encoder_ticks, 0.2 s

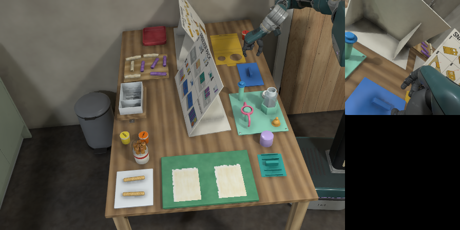R joints 58 55 -60 137 45 -90 66, 444 -115 932, 0 0 -100, 100 9 0, 28, tips 15 17 124, 15 76 125, 6 44 75, -10 40 66, -22 39 60. Torso joints 653. Base. Camera 610 1358 1995, 12 -70 -71, -99 -9 -8
2707,2674,1363,3602,2559,1023,2796,28,15,17,124,15,76,125,6,44,75,-10,40,66,-22,39,60,653,0,0,2048

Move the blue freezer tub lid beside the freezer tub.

2629,2689,1326,3582,2461,1109,2784,18,15,25,124,15,71,125,6,43,75,-10,40,66,-22,39,60,654,0,0,2048
